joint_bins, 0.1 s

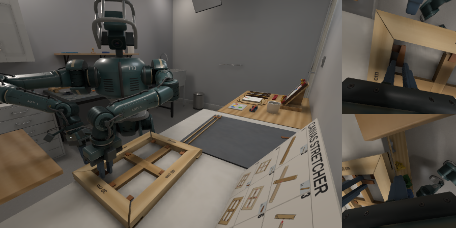R joints 93 53 -111 126 66 -57 130, 411 -146 30, 29 22 -93, -72 -60 -36, 0. L joints 86 -2 -96 58 97 -82 -81, 505 -66 37, -9 -7 -99, -64 77 0, 18. Torso joints 309. Base. Camera 998 43 422, -91 23 -35, 25 97 0

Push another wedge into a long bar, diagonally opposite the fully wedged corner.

127 127 128 127 127 129 128 0 129 128 126 131 125 129 130 0 128 128 128 128
